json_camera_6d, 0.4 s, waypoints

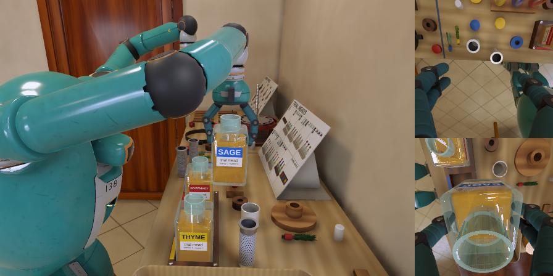R 58 -1 737, 1 94 34, 100 1 -7, 81, tips 0 -51 145, 12 47 147, -12 47 147. L -70 -178 1117, 0 94 33, -4 33 -94, 101, tips 0 60 146, 12 -58 147, -12 -58 147. Base. Camera 544, 0 -94 -34
{"right": {"position": [0.058, -0.001, 0.737], "rotation": [0.075, -0.338, 0.938, 0.997, 0.015, -0.075], "gripper": 0.081, "thumb": [0.000, -0.051, 0.145], "index": [0.012, 0.047, 0.147], "middle": [-0.012, 0.047, 0.147]}, "left": {"position": [-0.070, -0.178, 1.117], "rotation": [0.999, 0.012, -0.037, -0.039, 0.334, -0.942], "gripper": 0.101, "thumb": [0.000, 0.060, 0.146], "index": [0.012, -0.058, 0.147], "middle": [-0.012, -0.058, 0.147]}, "base": [0.000, 0.000, 0.000]}

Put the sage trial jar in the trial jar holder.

{"right": {"position": [0.022, 0.001, 0.765], "rotation": [0.048, -0.336, 0.941, 0.999, 0.010, -0.047], "gripper": 0.067, "thumb": [0.000, -0.016, 0.140], "index": [0.012, 0.017, 0.142], "middle": [-0.012, 0.019, 0.142]}, "left": {"position": [-0.071, -0.177, 1.117], "rotation": [0.999, 0.012, -0.037, -0.039, 0.334, -0.942], "gripper": 0.102, "thumb": [0.000, 0.061, 0.146], "index": [0.012, -0.059, 0.147], "middle": [-0.012, -0.059, 0.147]}, "base": [0.000, 0.000, 0.000]}
